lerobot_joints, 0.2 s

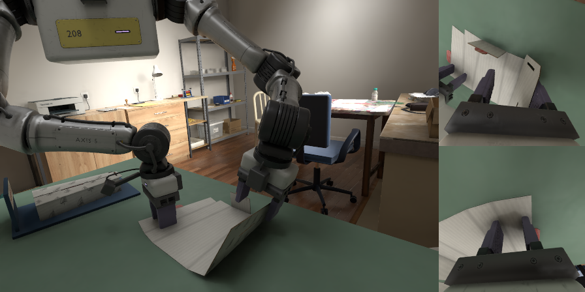R joints 46 2 -93 79 47 -79 -23, 376 93 13, 0 0 -100, -96 -26 0, 37. L joints 35 39 -52 80 68 -89 -24, 475 278 56, -26 -20 -95, 75 57 -33, 60. Torso joints 473. Base. Camera 918 95 316, -93 24 -27, 27 96 -8
{"right_j1.pos": 46.0, "right_j2.pos": 2.1, "right_j3.pos": -92.6, "right_j4.pos": 78.8, "right_j5.pos": 46.9, "right_j6.pos": -78.9, "right_j7.pos": -23.2, "right_grip.pos": 40, "left_j1.pos": 34.7, "left_j2.pos": 38.9, "left_j3.pos": -51.5, "left_j4.pos": 80.1, "left_j5.pos": 68.5, "left_j6.pos": -88.5, "left_j7.pos": -24.2, "left_grip.pos": 64, "t1.pos": 473.3, "forward.pos": 0.0, "left.pos": 0.0, "turn_left.pos": 0.0}

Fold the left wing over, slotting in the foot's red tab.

{"right_j1.pos": 45.6, "right_j2.pos": 2.0, "right_j3.pos": -92.8, "right_j4.pos": 78.3, "right_j5.pos": 46.6, "right_j6.pos": -78.4, "right_j7.pos": -23.0, "right_grip.pos": 40, "left_j1.pos": 34.5, "left_j2.pos": 37.9, "left_j3.pos": -51.3, "left_j4.pos": 77.8, "left_j5.pos": 72.3, "left_j6.pos": -90.7, "left_j7.pos": -27.3, "left_grip.pos": 64, "t1.pos": 472.9, "forward.pos": -0.1, "left.pos": -0.2, "turn_left.pos": 0.0}
